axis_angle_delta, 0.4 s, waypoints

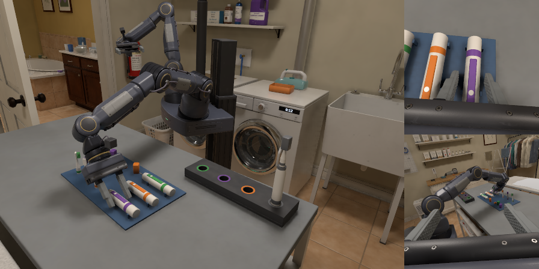R 316 -117 334, -5 100 -7, 100 5 -8, 110. L 484 709 26, -29 56 -78, 89 46 -1, 44. Base. Camera 508 1372 502, -35 -85 -40, -93 36 3

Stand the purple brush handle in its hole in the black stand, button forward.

right position: -0.1 0.0 0.0; rotation: 0.66 -0.75 0.04 0.1
left position: 0.0 0.0 0.0; rotation: 0.99 -0.10 -0.13 0.3; gripper: 0.7
base: 0.0 0.0 0.0
